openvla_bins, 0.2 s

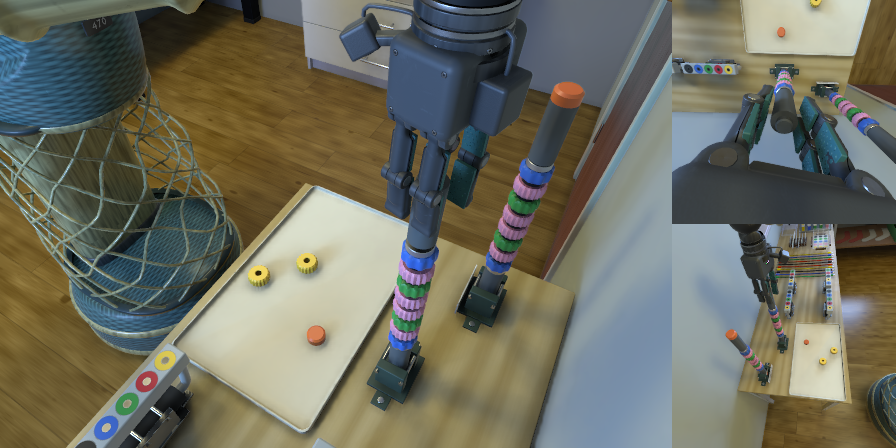R 83 -28 403, 2 66 75, 72 -53 45, 37. Camera 663, -2 -66 -75

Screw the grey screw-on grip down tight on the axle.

128 128 128 127 78 71 84
